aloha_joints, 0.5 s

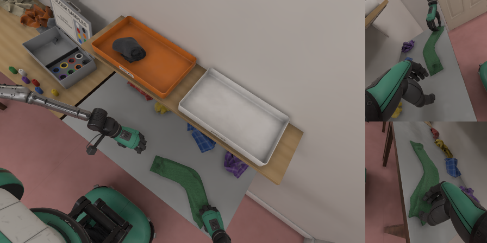R joints 60 95 -82 108 124 -34 -65, 399 -373 23, 3 2 -100, 63 78 4, 28, tips 15 26 124, 21 68 125, 4 68 125, -12 69 121, -28 71 109. L joints -54 133 52 119 107 -30 -12, 434 56 142, -1 0 -100, -34 94 0, 49, tips 15 -15 124, 21 -79 126, 4 -79 126, -13 -80 122, -27 -82 109. Torso joints 224. Base. Camera 322 -179 978, 38 15 -91, 58 -81 11
[-0.949, 2.325, 0.909, 2.069, 1.867, -0.525, -0.208, 0.51, 0.015, -0.015, 0.124, 0.021, -0.079, 0.126, 0.004, -0.079, 0.126, -0.013, -0.080, 0.122, -0.027, -0.082, 0.109, 1.050, 1.653, -1.434, 1.881, 2.166, -0.591, -1.142, 0.29, 0.015, 0.026, 0.124, 0.021, 0.068, 0.125, 0.004, 0.068, 0.125, -0.012, 0.069, 0.121, -0.028, 0.071, 0.109, 0.224, 0.000, 0.000, 0.000]

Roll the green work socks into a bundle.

[-0.950, 2.327, 0.910, 2.067, 1.868, -0.525, -0.209, 0.52, 0.015, -0.014, 0.124, 0.021, -0.079, 0.126, 0.004, -0.079, 0.126, -0.013, -0.080, 0.122, -0.027, -0.082, 0.109, 1.037, 1.632, -1.446, 1.860, 2.177, -0.572, -1.166, 0.29, 0.015, 0.026, 0.124, 0.021, 0.068, 0.126, 0.004, 0.068, 0.125, -0.013, 0.069, 0.121, -0.028, 0.071, 0.109, 0.224, 0.000, 0.000, 0.000]
